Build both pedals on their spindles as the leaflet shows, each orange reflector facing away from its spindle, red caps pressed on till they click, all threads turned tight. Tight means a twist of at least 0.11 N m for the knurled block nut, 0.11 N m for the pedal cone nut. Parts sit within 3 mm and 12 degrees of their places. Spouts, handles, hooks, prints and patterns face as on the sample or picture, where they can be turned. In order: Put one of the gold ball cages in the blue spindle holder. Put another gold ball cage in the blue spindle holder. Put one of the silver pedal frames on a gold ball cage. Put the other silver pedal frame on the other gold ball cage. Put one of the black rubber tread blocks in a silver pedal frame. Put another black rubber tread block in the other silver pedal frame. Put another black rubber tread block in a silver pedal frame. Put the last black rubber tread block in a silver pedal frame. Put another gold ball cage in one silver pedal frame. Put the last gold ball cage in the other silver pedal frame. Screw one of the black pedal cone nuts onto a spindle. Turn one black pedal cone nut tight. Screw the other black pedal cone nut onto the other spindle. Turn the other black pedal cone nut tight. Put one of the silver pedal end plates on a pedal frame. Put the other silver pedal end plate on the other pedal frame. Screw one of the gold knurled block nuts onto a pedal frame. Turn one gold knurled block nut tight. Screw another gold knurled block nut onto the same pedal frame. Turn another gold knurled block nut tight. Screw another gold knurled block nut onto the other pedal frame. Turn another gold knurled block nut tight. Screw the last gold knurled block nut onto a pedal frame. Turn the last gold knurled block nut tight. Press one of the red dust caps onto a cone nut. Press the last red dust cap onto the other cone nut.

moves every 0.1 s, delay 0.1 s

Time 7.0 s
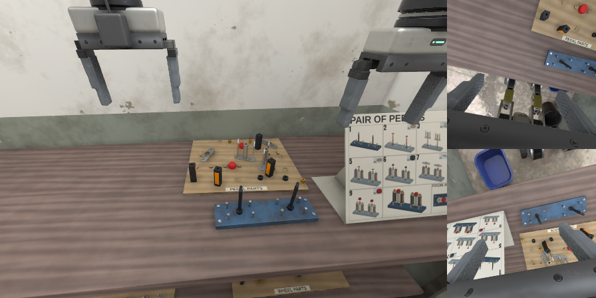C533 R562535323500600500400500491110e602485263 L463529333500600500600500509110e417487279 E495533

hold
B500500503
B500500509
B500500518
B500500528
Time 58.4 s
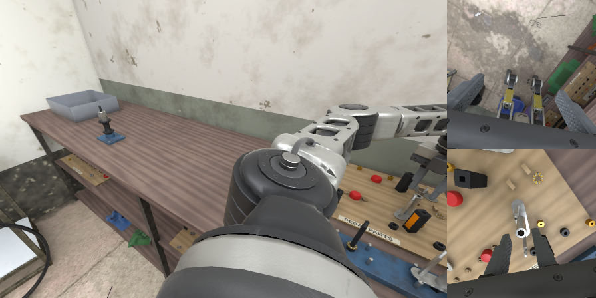C531 R636594338500600500543500410032e564541333 L393528227500600500527500596110e427486165 E426532

R500516500
R500509500
hold
hold
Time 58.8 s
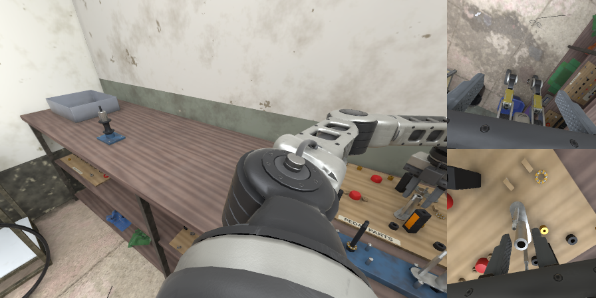C531 R636599337500600500543500410032e564542332 L393528227500600500527500596110e427486165 E426532

R500499500500500500478
hold
R500500500
hold
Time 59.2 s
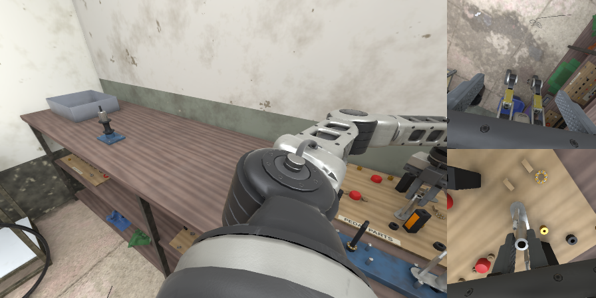C531 R636599337501600500543500410018e564542332 L393528227500600500527500596110e427486165 E426532

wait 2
R500484500
R500467500
R500459500
R498458499
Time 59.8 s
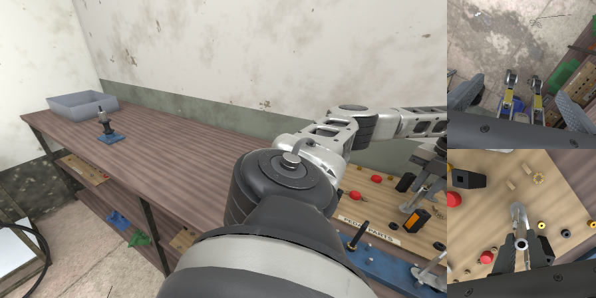C531 R636590337501600500543500410018e564540333 L393528227500600500527500596110e427486165 E426532

R489460495500505500500
R479464490500511500500
R470474485500515500500
R464483483500517501500
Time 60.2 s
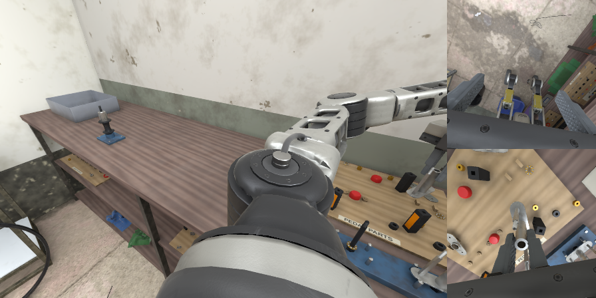C531 R628573333501600500530500404018e557534339 L393528227500600500527500596110e427486165 E426532

R462488482500518501500
R462490481499519501500
R461491481499519501500
R462492481499519501500
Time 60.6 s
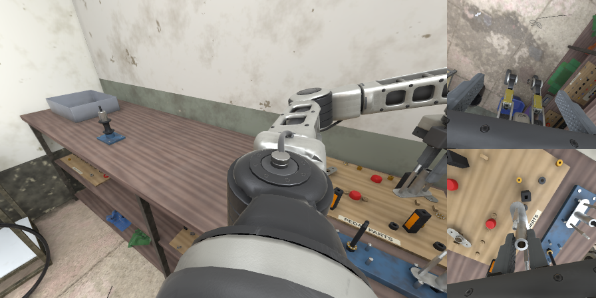C531 R611568326501600501502501400018e545534346 L393528227500600500527500596110e428486165 E426532

R462493481499519500500
R462493481500519500500
R462494481500519501500
R462495481499519501500
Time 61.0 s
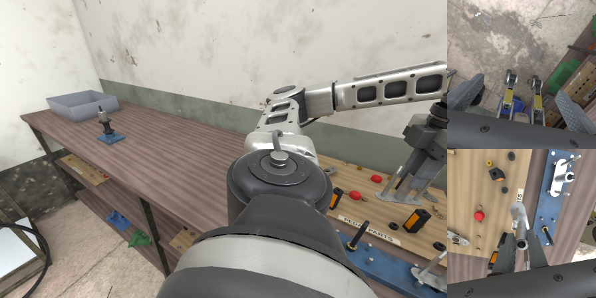C531 R596565318501600501477501403018e537535350 L393528227500600500527500596110e428486165 E426532

R462497482499519501500
R464499482500518501500
R471504485500514501500
R480508490499510501500
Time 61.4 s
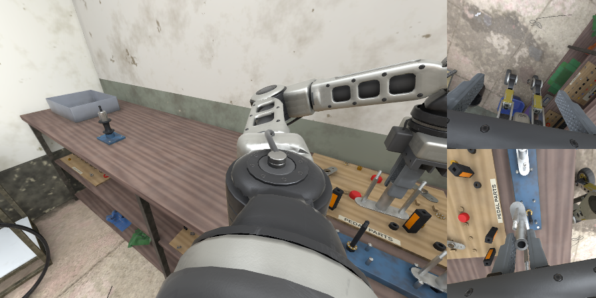C531 R580564311501600501451501413018e528535352 L393528227500600500527500596110e428486165 E426532

R490506495
hold
hold
hold
R501507499500501499500
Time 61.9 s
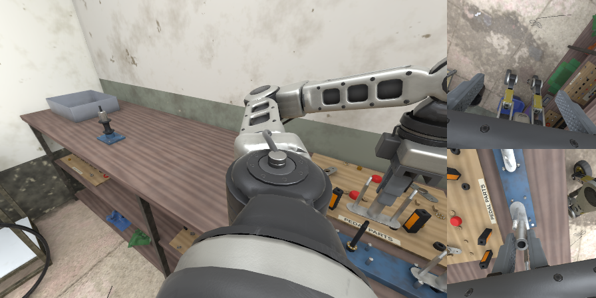C531 R576566309500600500446500416018e524535353 L393528227500600500527500596110e427486165 E426532

R501513499
R500512500
R500508500
R500506500
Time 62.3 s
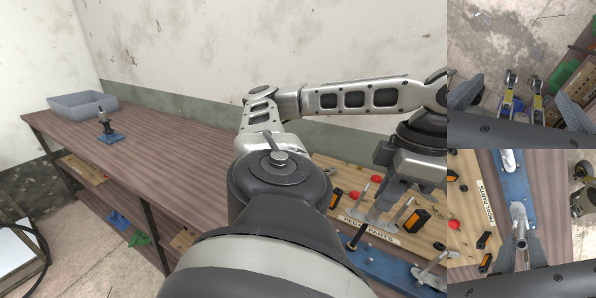C531 R576570309501600500445500416018e523535353 L393528227500600500527500596110e427486165 E426532

R500506500
hold
hold
hold
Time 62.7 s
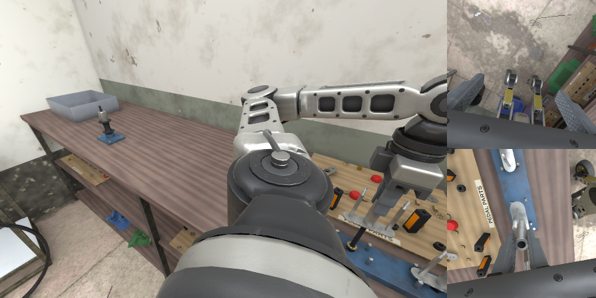C531 R577573309501600500445500416018e522535353 L393528227500600500527500596110e427486165 E426532

hold
R500512500
R500525500
R500530500
R500531501
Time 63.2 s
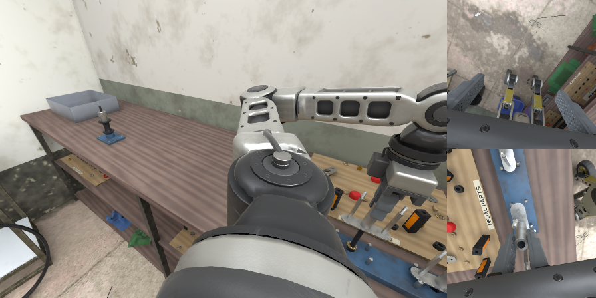C531 R577578312501600500445501416018e521533356 L393526230500600500527500596110e428484168 E426532

R500527500
R500523499
R500516499
R501510499
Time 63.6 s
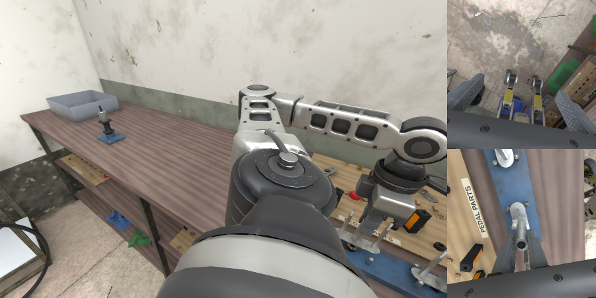C531 R577590309501600500446500416018e519535353 L393528227500600500527500596110e428486165 E426532

hold
hold
R501499499
hold
R501500499500500500510
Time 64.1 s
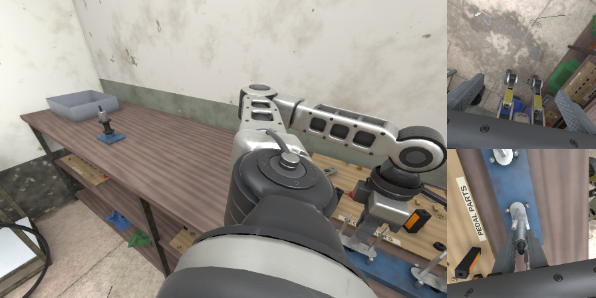C531 R576593309501600500445500416018e520534353 L393528227500600500527500596110e428486165 E426532

R501500499500500500508
hold
R500499500
hold
hold
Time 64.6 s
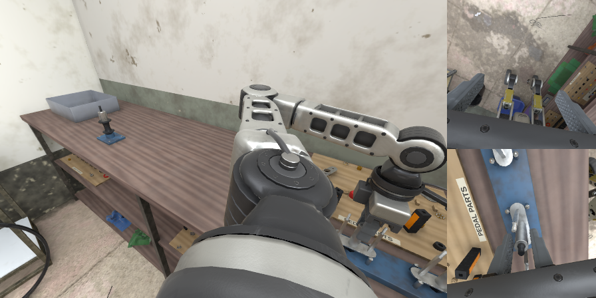C531 R577593309501600500445500416026e520534353 L393528227500600500527500596110e428486165 E426532

hold
R500484500
R502469501
R510465503500497500500
R520470506500494501503
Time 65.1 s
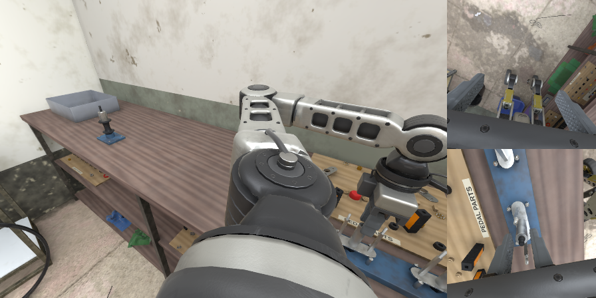C531 R577586309501600500445500416026e520535353 L393528227500600500527500596110e427486165 E426532

R534483510500490501500
R545496513500486500500
R549504514500484500500
R550508514501485500504
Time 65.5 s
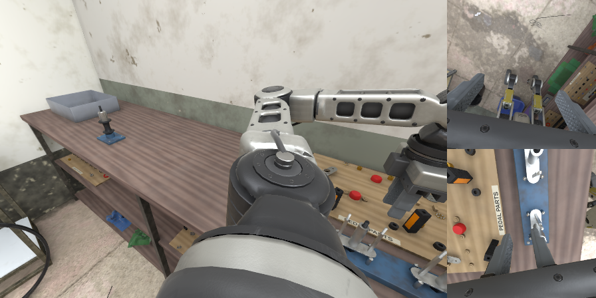C531 R594578314500600499461499408029e535535350 L393528227500600500527500596110e428486165 E426532

R549510514501485499500
R547511514500486499500
R543513514500487499500
R538515512501488499503
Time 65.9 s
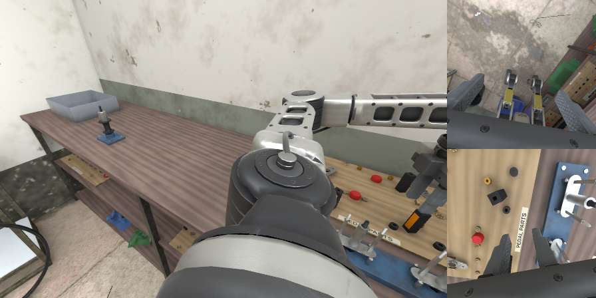C531 R612581319500600499480499402033e546536346 L393528227500600500527500596110e427486165 E426532

R529516509501491500500
R519516506501494500500
R509511504501497499500
R503504502
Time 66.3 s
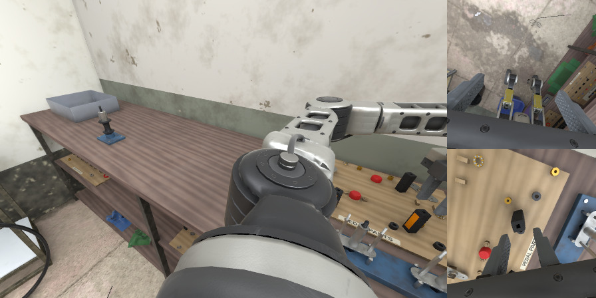C531 R625588323499600500494500400036e556538340 L393528227500600500527500596110e427486165 E426532

hold
hold
R500509500
R501517501
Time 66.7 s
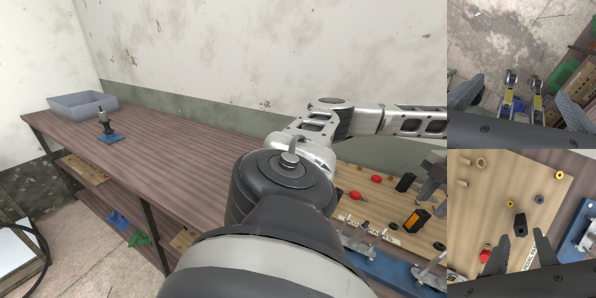C531 R626590323500600500495500400036e556539339 L393528227500600500527500596110e427486165 E426532

R501520501
R501518500
R500514500
R500510500
